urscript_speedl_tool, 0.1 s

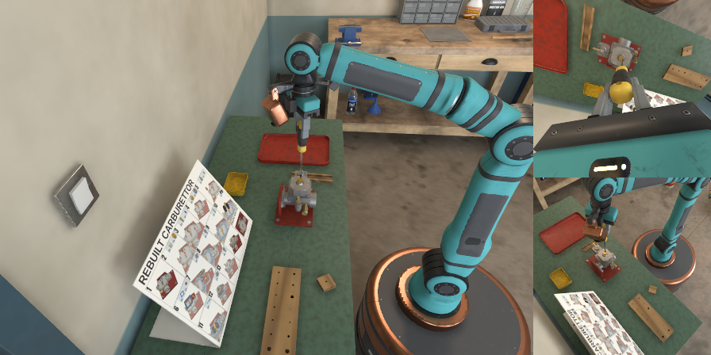R 78 538 805, 0 100 0, 38 0 -92, 31. Camera 871, -3 66 75, 100 4 0

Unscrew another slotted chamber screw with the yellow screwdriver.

speedl(in_tool([-0.033, -0.109, 0.002, 0.02, 0.02, 0.78]), a=5)
rq_move(205)
